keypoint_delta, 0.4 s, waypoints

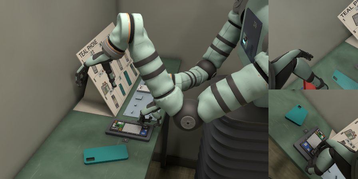R 70 675 859, 15 99 -5, -96 15 23, 13, tips 14 21 91, 14 57 94, 6 36 62. L -104 411 728, 0 100 0, 99 0 -11, 81, tips 13 10 103, 18 -89 104, 3 -90 105. Base. Camera 695, 1 51 86, 100 -1 0

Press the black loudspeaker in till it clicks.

R498474539526498519472504498t498484504i499519502m500500500 L498500500501500499501501499 B500500500
